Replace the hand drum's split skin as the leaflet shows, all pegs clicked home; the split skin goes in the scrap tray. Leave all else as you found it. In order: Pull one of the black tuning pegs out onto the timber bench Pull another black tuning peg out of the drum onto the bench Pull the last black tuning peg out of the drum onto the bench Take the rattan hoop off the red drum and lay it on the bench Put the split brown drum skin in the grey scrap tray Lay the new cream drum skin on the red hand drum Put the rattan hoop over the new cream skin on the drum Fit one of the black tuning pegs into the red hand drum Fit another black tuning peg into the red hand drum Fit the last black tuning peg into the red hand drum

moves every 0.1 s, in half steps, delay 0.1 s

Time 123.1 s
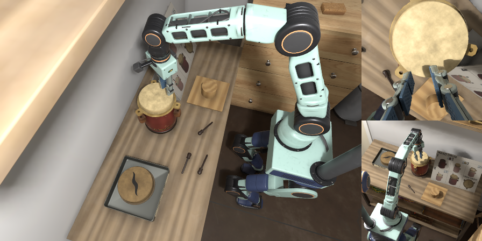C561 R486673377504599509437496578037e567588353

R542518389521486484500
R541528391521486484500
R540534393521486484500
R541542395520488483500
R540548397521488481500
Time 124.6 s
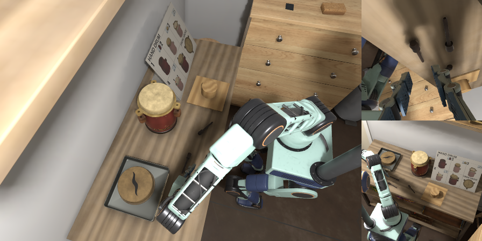C561 R515718308533567566412498547037e544617307

R504532500503498495500
hold
hold
hold
R502518505499498502500
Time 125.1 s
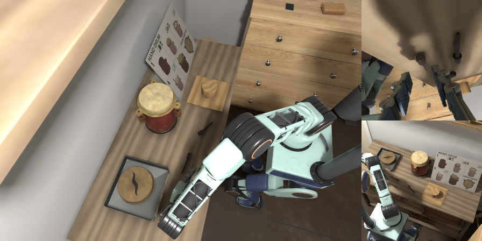C561 R516726308535563570411500545037e541624303

R504534509499496502500
R506536510500496500500
R503528508
R503522508
R504518506
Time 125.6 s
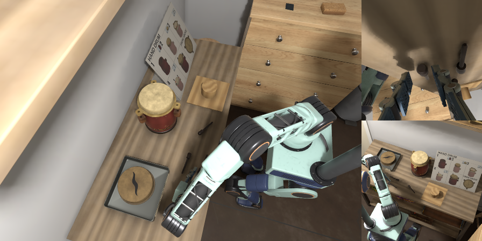C561 R517733310533563570410500543037e540626303

R503510504
R501506503500498500490
R501506503500498500490
R501506503500500500490
R500506500500500500471
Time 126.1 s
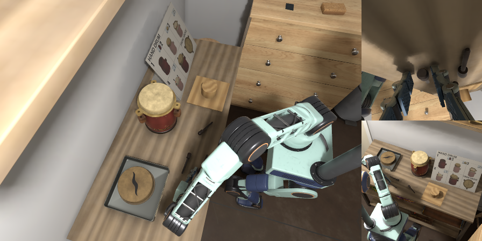C561 R517734311533563571409500542029e539627303

hold
hold
hold
hold
hold
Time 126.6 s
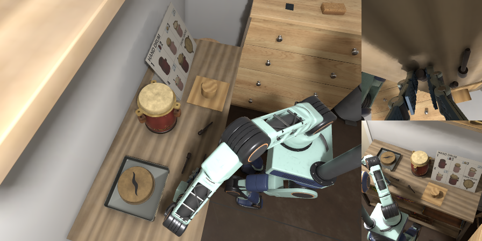C561 R517735311533563571409500542017e539628302

hold
R499490502
R499472502498502504500
R497448510503512521500
R494434517506522537500
R490430524507528544500
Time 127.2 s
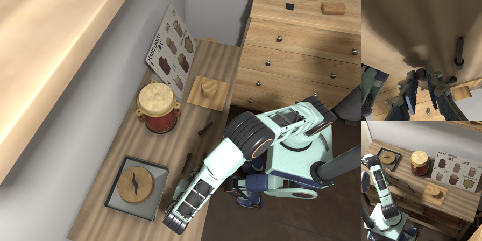C561 R517729312531564570411493545017e542621304

R488434532506528546500
R486436538505530547500
R485434539505530547500
R485438539505530545500
R486438542502532546500
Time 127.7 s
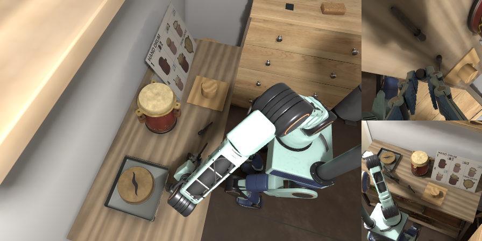C561 R513711320519572566438457565017e555602310

R485440544500532545500
R483442543498532544500
R482442545498532544500
R483442547498532544500
R483442547497534543500
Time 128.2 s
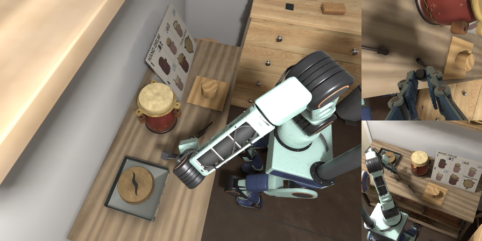C561 R509693334505579562488439578017e573587321

R483444547495534542500
R482446549495534542500
R481446551492534543500
R481446551490534542500
R481446551490534542500
